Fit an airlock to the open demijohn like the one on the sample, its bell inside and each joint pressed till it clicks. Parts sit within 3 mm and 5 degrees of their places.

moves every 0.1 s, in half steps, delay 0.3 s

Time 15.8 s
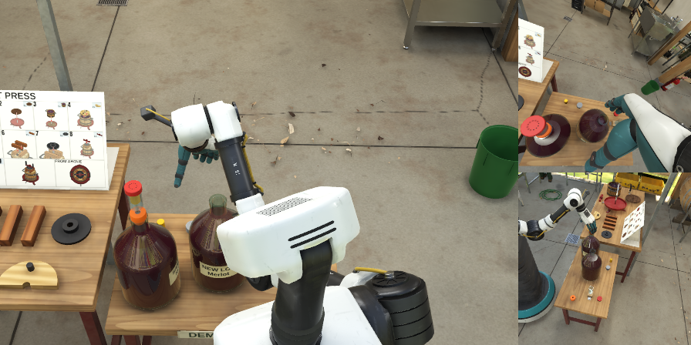C547 R464753492478597489533518593096t515488623i521606624m504606625r487607622l472604602e509746421

B493458530
B494460529
B494462527
B494464526
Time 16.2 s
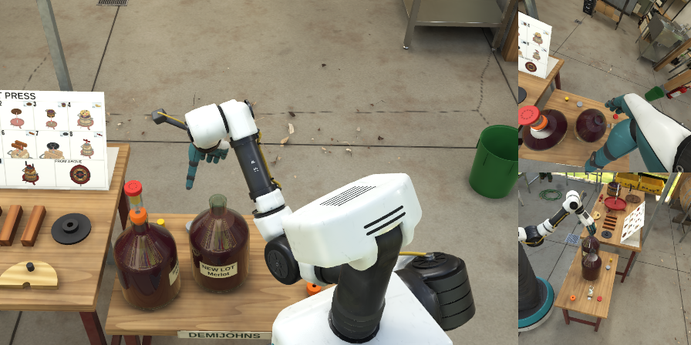C547 R469753491479597487523518596096t515488623i521606624m504606625r487607622l472604602e521746425

B494467524
B495470522
B495472520
B496475518
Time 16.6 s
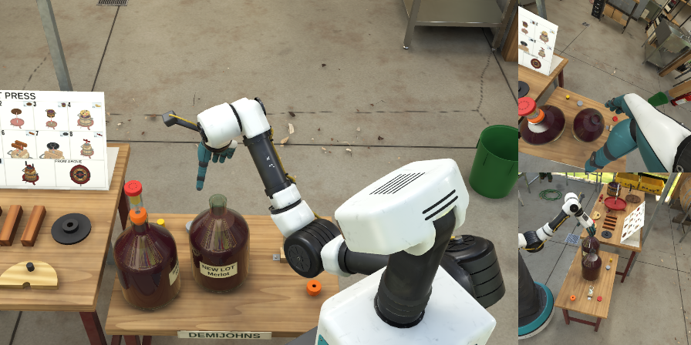C547 R473753490480597485515518597096t515488623i521606624m504606625r487607622l472604602e531746429

B496477516
B496480514
B497483512
B498486510
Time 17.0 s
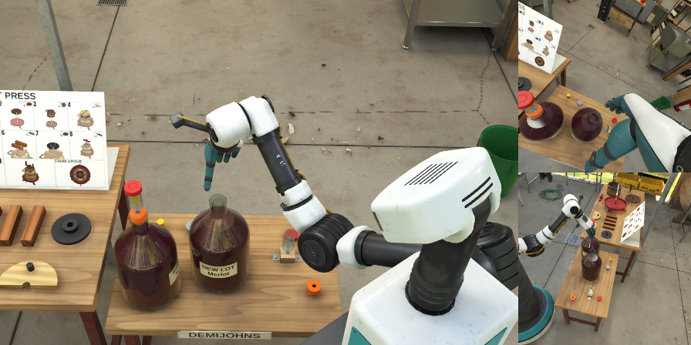C547 R477753490481597484510518598096t515488623i521606624m504606625r487607622l472604602e538746432

B498489508
B498492506
B499495504
hold
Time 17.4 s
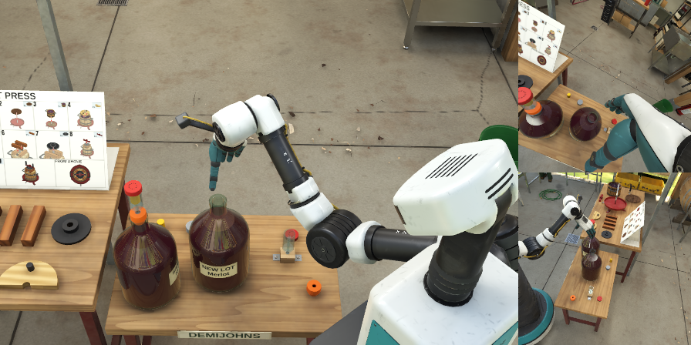C547 R479753490482597483506518598096t515488623i521606624m504606625r487607622l472604602e542746435

B500498501
B499497502
B499496504
B498494506
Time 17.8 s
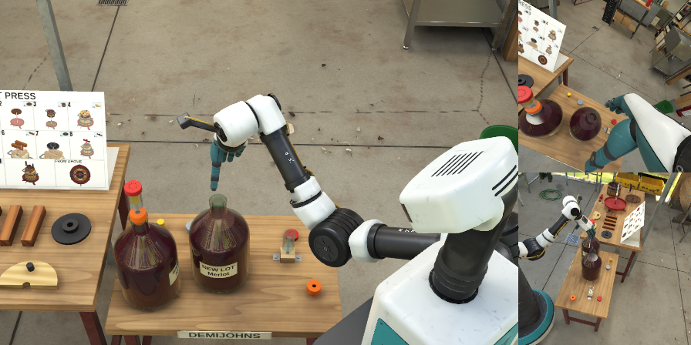C547 R479753490482597483505518598096t515488623i521606624m504606625r487607622l472604602e544746436

B497491508
B496489510
B496488512
B496486514
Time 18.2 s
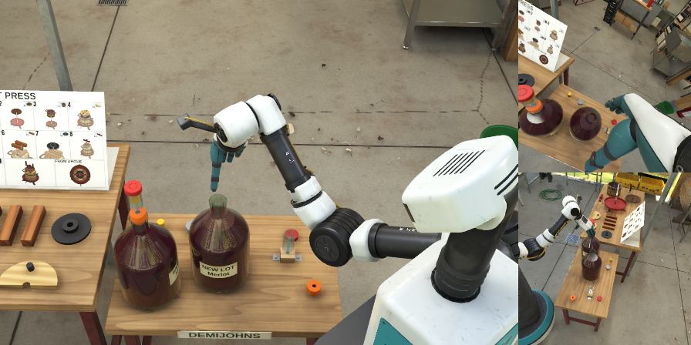C547 R479753490482597483504518598096t515488623i521606624m504606625r487607622l472604602e545746436

B496484515
B495483517
B494481519
B493479520
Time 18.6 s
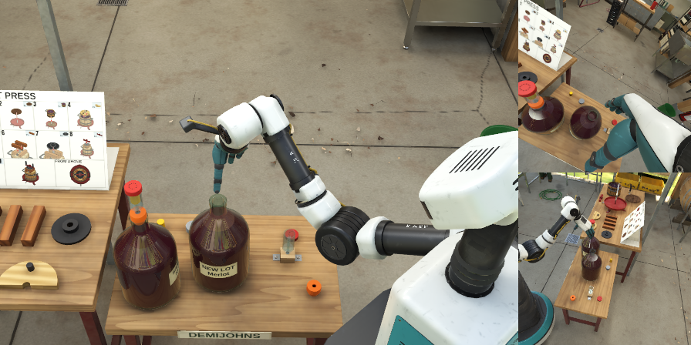C547 R480753488483597482500518598096t515488623i521606624m504606625r487607622l472604602e547746437

B493476522
B493475523
B492473525
B492472527
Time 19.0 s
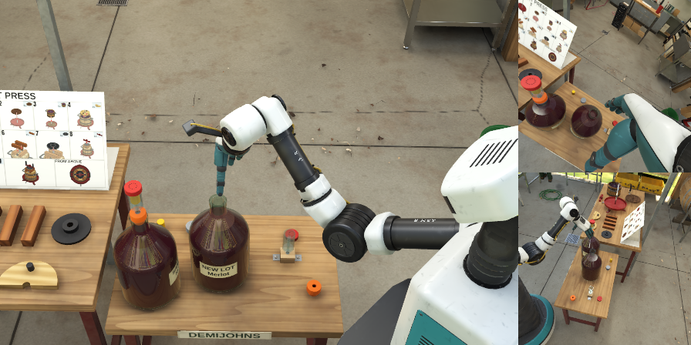C547 R482753486484597481494518598096t515488623i521606624m504606625r487607622l472604602e551746439

B492470529
B491468531
B490467532
B490466533
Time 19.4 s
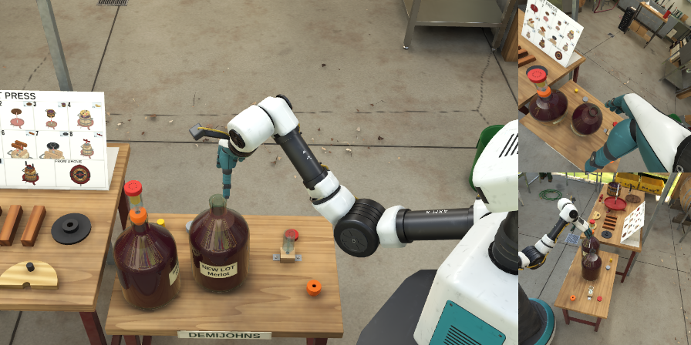C547 R484753484485597480487518597096t515488623i521606624m504606625r487607622l472604602e557746442

B490463535
B489462536
B489461537
B488459538
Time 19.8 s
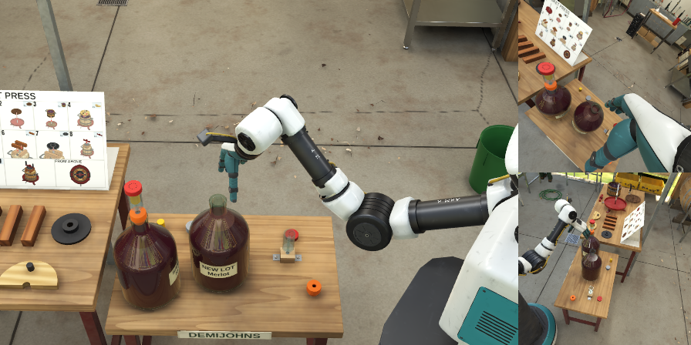C547 R487753481487597479477518596096t515488623i521606624m504606625r487607622l472604602e563746447

B488458540
B488457542
B488456542
B487454543
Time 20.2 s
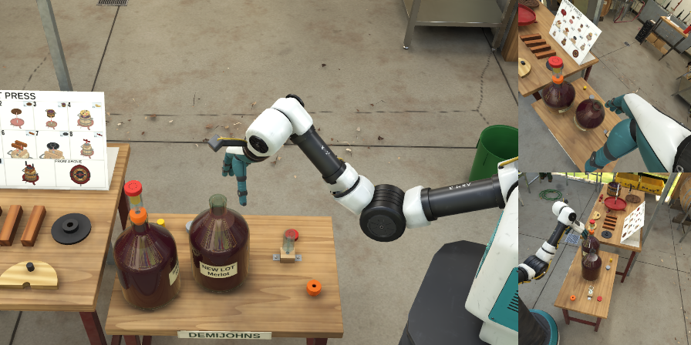C547 R491753478490597477466518592096t515488623i521606624m504606625r487607622l472604602e571746453

B487454544
B487453545
B487452546
B487450548
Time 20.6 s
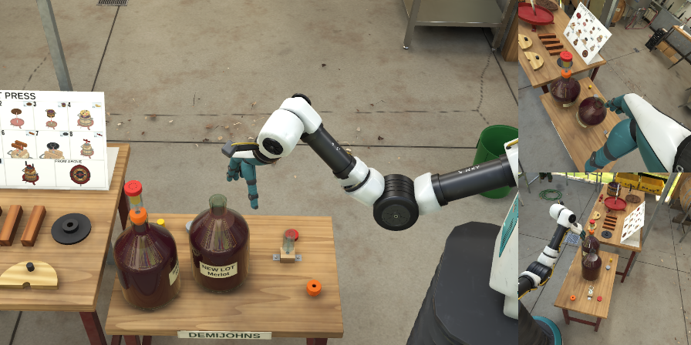C547 R495753475493597476455518587096t515488623i521606624m504606625r487607622l472604602e578746460

B487449548
B486449548
B486448549
B486448549
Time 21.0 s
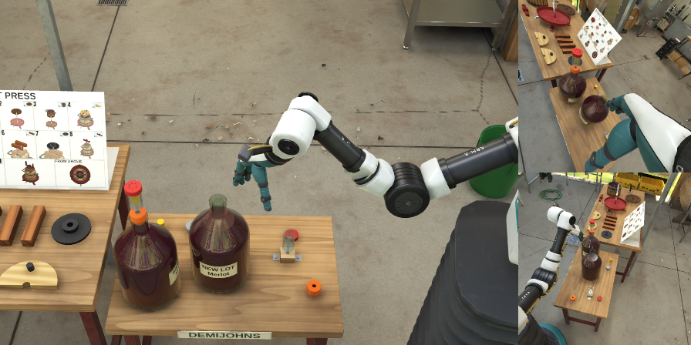C547 R501753473496597476443518580096t515488623i521606624m504606625r487607622l472604602e584746470

B486447550
B485446551
B485446552
B486446552
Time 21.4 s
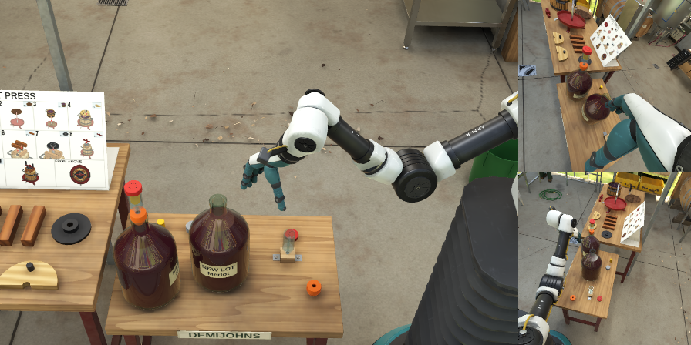C547 R507753472500597475431518571096t515488623i521606624m504606625r487607622l472604602e590746481

B486445552
B485444553
B485445552
B485444553
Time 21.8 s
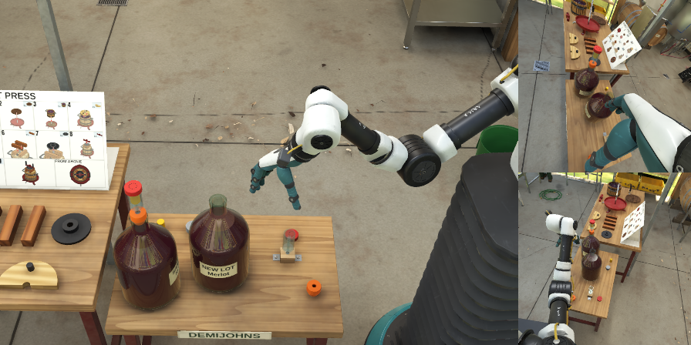C547 R513753470504597476421518559096t515488623i521606624m504606625r487607622l472604602e594746493

B485444553
B485445553
B485444553
B485445552
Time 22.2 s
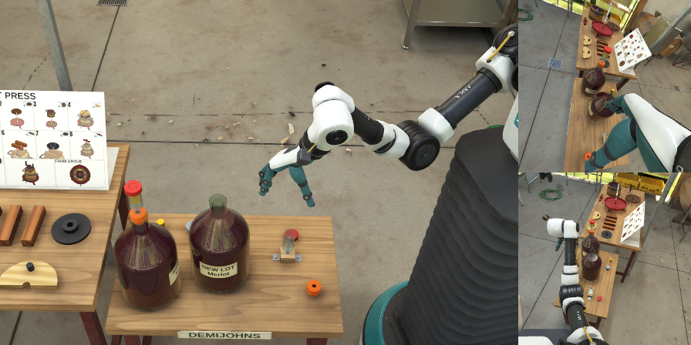C547 R520753471508597477413518545096t515488623i521606624m504606625r487607622l472604602e596746506

B486445551
B486445552
B486446551
B485447551
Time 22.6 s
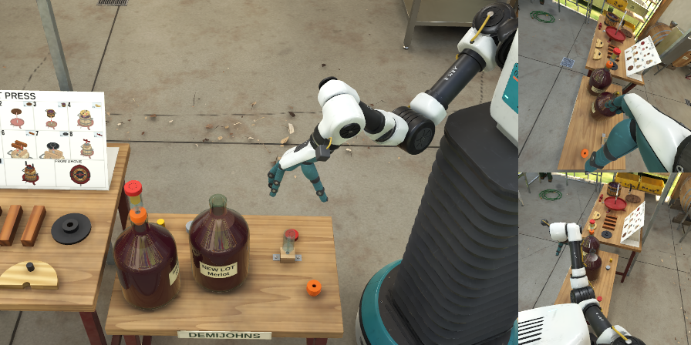C547 R526753473511597478407518531096t515488623i521606624m504606625r487607622l472604602e596746519

B485446552
B486446551
B486448549
B486448549
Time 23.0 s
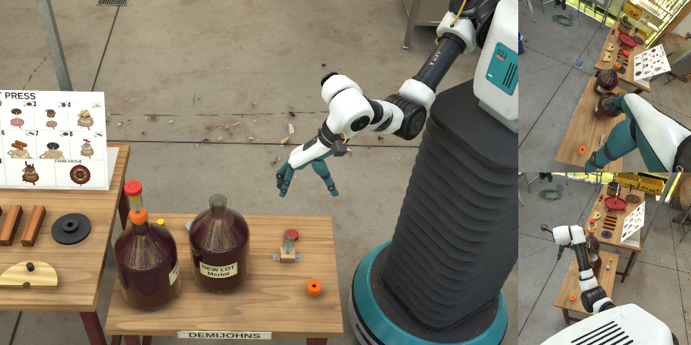C547 R532753475515597480403518516096t515488623i521606624m504606625r487607622l472604602e594746532

B486449548
B487451547
B487451547
B487452546
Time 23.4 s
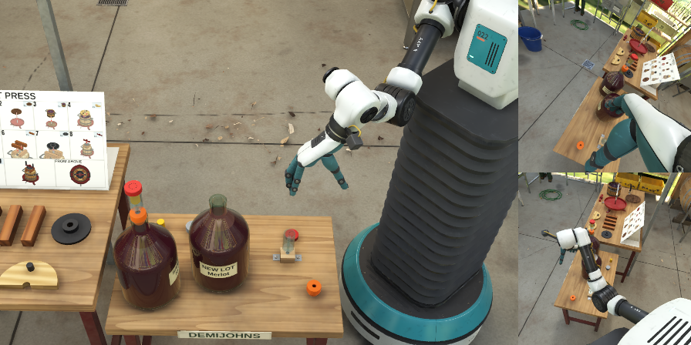C547 R538753478518597483402518501096t515488623i521606624m504606625r487607622l472604602e590746544

B487452546
B487454544
B487454543
B488456541
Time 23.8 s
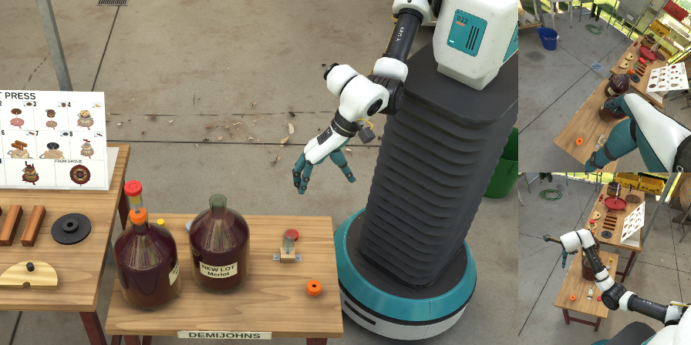C547 R543753482520597485403518487096t515488623i521606624m504606625r487607622l472604602e585746554

B488458540
B488459539
B489460538
B489461537
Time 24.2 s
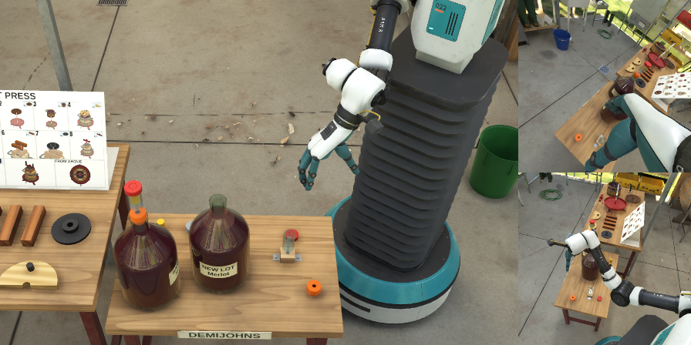C547 R546753486522597488405518475096t515488623i521606624m504606625r487607622l472604602e578746563

B490463536
B490464535
B490466533
B490468531
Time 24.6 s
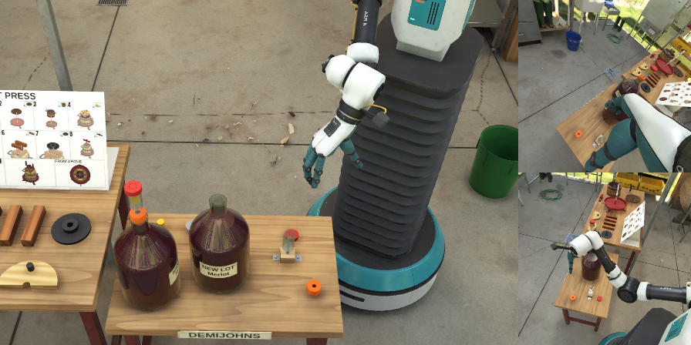C547 R549753490523597491409518464096t515488623i521606624m504606625r487607622l472604602e572746570

B491469529
B492470528
B492472527
B492474525
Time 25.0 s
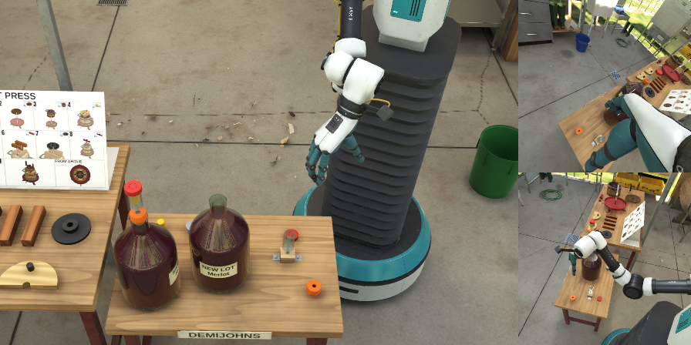C547 R551753493524597493413518455096t515488623i521606624m504606625r487607622l472604602e566746576

B493476523
B493477521
B494479520
B494481518
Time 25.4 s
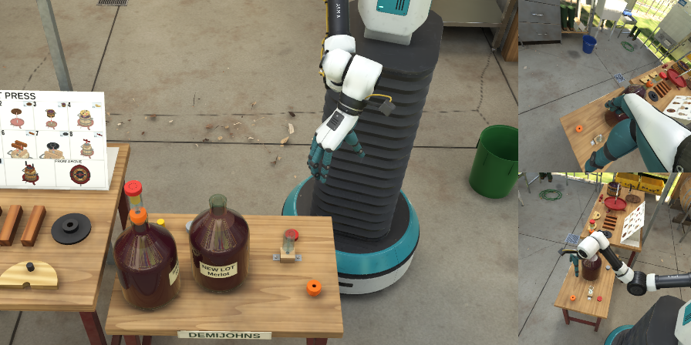C547 R552753496524597495416518448096t515488623i521606624m504606625r487607622l472604602e561746580

B495483516
B495485515
B496487513
B497488511
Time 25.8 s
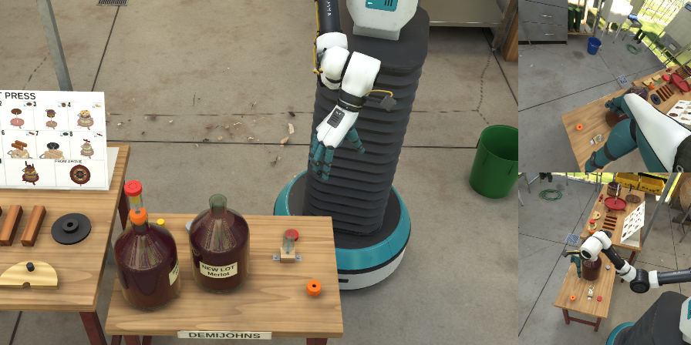C547 R553753498525597496420518443096t515488623i521606624m504606625r487607622l472604602e557746582

B497490509
B497492508
B498494506
B499496504
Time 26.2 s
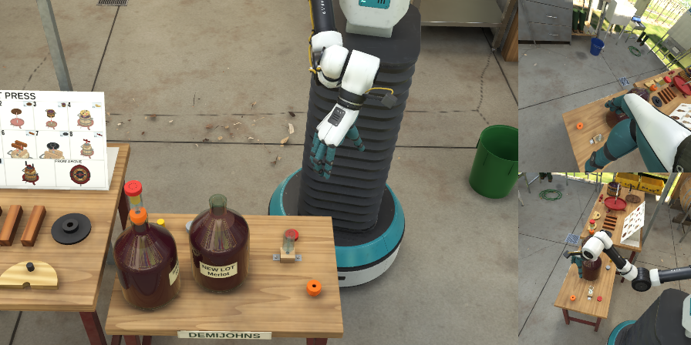C547 R554753500525597497422518440096t515488623i521606624m504606625r487607622l472604602e554746584

hold
hold
hold
hold
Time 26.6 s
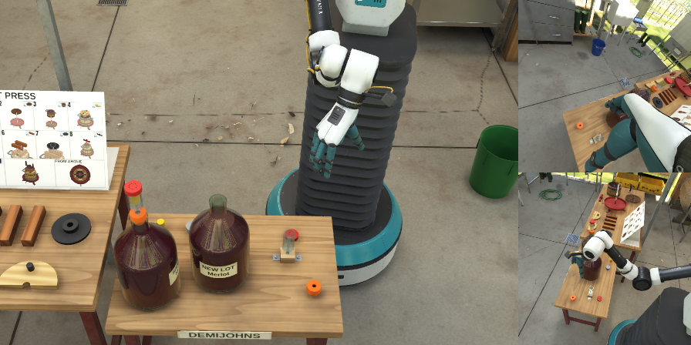C547 R554753501525597497423518439096t515488623i521606624m504606625r487607622l472604602e552746585

hold
hold
hold
Ri501500500r500489501l500498501
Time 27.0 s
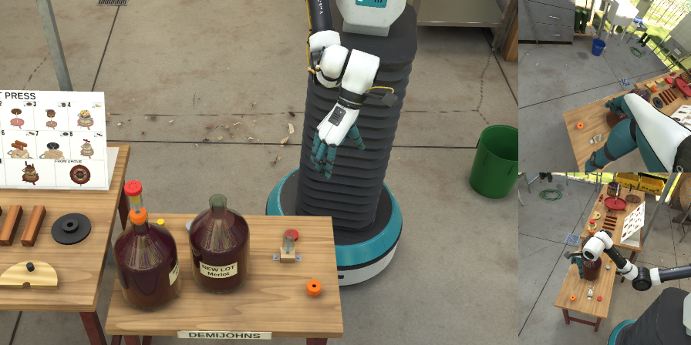C547 R554753500525597497423518439096t515488623i521606624m504606625r487607622l472604602e552746585

Ri502500500m501500500r500458494l502476507
Rm502500500r502436467l506446496
Ri502500500m502500500r503448447l507438468
Rr502475456l504461454
